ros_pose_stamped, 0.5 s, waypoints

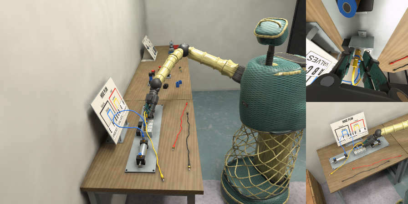R 862 -190 980, 48 51 -71, -72 69 0, 27. Base. Camera 1185 1143 1793, -24 -85 -46, -95 30 -8
pose: {position: {x: 0.8618, y: -0.1896, z: 0.9800}, orientation: {x: -0.364, y: 0.850, z: 0.152, w: 0.348}}
gripper: {position: 0.0272}
base: {forward: 0.0000, left: 0.0000, turn_left: 0.000}

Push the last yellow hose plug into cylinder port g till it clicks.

pose: {position: {x: 0.8508, y: -0.1957, z: 0.9883}, orientation: {x: -0.354, y: 0.856, z: 0.154, w: 0.342}}
gripper: {position: 0.0503}
base: {forward: 0.0001, left: 0.0000, turn_left: 0.000}
